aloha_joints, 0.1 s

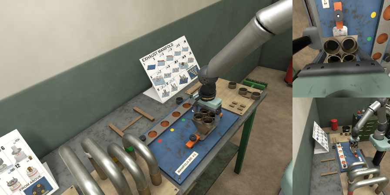R joints -21 24 -5 117 4 39 103, 464 131 83, 0 1 -100, 100 2 0, 94. Torso joints 535. Base. Camera 133 662 675, 67 -47 -58, -66 -74 -16
[-0.375, 0.413, -0.091, 2.050, 0.066, 0.675, 1.795, 0.85, 0.535, 0.000, 0.000, 0.000]

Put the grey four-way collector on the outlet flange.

[-0.378, 0.417, -0.090, 2.055, 0.067, 0.666, 1.798, 0.76, 0.535, 0.000, 0.000, 0.000]
